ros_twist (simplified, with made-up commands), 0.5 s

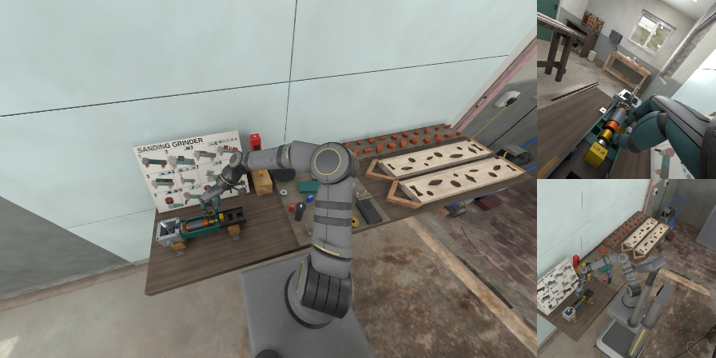R 386 253 106, -29 21 -93, -3 97 23, 3, tips 13 27 104, 14 49 106, 6 38 53. Base. Camera 15 138 676, 63 -17 -76, -27 -96 0

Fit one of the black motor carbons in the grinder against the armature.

twist: {linear: {x: 0.004, y: -0.006, z: -0.013}, angular: {x: -0.02, y: 0.01, z: 0.00}}
gripper: {position: 0.000}
thumb: {thumb_x: 0.000, thumb_y: 0.000, thumb_z: 0.000}
index: {index_x: 0.000, index_y: 0.000, index_z: 0.000}
middle: {middle_x: 0.000, middle_y: 0.000, middle_z: 0.000}
cmd_vel: {linear: {x: 0.000, y: 0.000}, angular: {z: 0.000}}
